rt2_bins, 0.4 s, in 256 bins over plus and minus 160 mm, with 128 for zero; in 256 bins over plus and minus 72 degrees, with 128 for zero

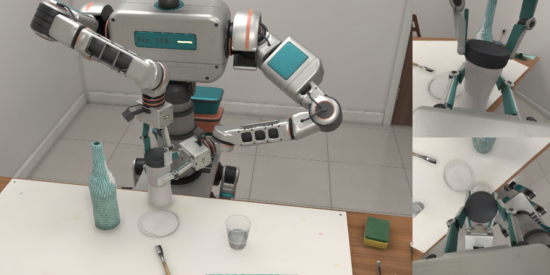R 472 43 178, 0 0 -100, -52 -85 0, 79. L 480 34 111, 68 -72 -14, -73 -68 0, 70. Camera 1717 409 1030, -84 -14 -52, -17 99 -1

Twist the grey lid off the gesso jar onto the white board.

0 128 128 130 128 128 206 132 128 128 128 128 128 128 148
